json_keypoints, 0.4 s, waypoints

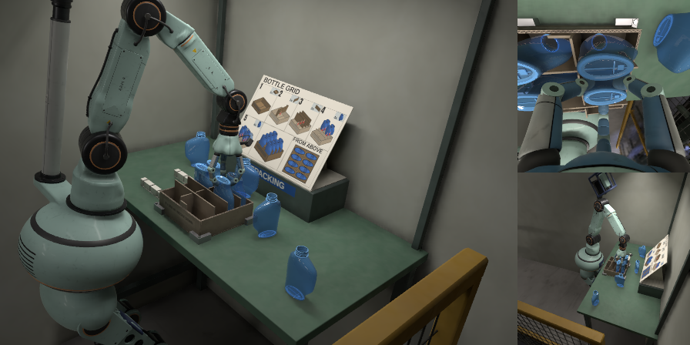R 301 -142 138, -10 -10 -99, -50 -86 14, 36, tips 0 -24 146, 20 13 146, -26 15 146. Base. Camera -571 -1144 805, 64 63 -43, 73 -68 10
{"arm": {"points": [313.0, -129.9, 256.7, 314.8, -118.2, 134.1, 287.0, -166.1, 141.9], "thumb": [0.0, -24.1, 146.1], "index": [20.1, 12.5, 145.9], "middle": [-26.3, 14.7, 146.2]}, "base": [0.0, 0.0, 0.000]}

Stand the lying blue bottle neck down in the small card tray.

{"arm": {"points": [312.6, -129.8, 255.8, 316.7, -114.5, 132.5, 284.8, -169.5, 141.4], "thumb": [0.0, -29.3, 146.2], "index": [24.5, 15.2, 145.9], "middle": [-30.4, 17.0, 146.5]}, "base": [0.0, -0.2, 0.000]}
